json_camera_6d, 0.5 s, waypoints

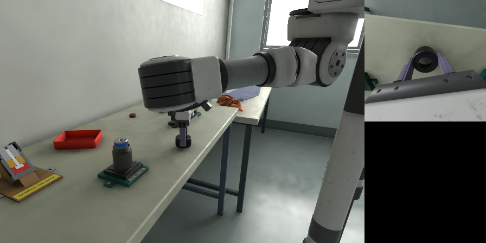R 5 66 807, -1 95 32, -10 32 -94, 57. Base. Camera 356, 1 -95 -33
{"arm": {"position": [0.005, 0.066, 0.807], "rotation": [0.995, 0.037, -0.090, -0.097, 0.317, -0.943], "gripper": 0.057}, "base": [0.000, 0.000, 0.000]}

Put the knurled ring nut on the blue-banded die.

{"arm": {"position": [-0.008, -0.022, 0.761], "rotation": [0.890, -0.144, 0.433, 0.456, 0.291, -0.841], "gripper": 0.047}, "base": [0.000, 0.000, 0.000]}
